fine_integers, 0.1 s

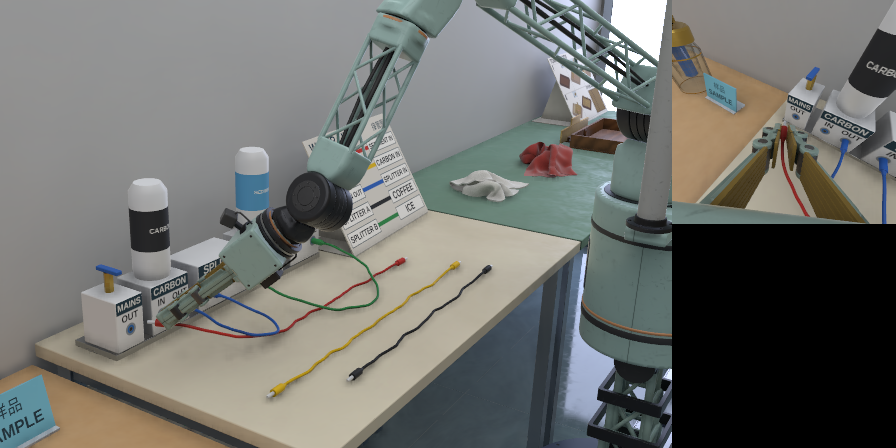R 617 871 103, 69 32 -65, 42 -91 -1, 12. Camera -370 1886 748, 51 -80 -32, -84 -55 2
61672,87070,10267,-26346,-5691,-12103,1206

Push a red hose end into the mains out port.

62611,87625,9422,-27315,-3415,-12745,0
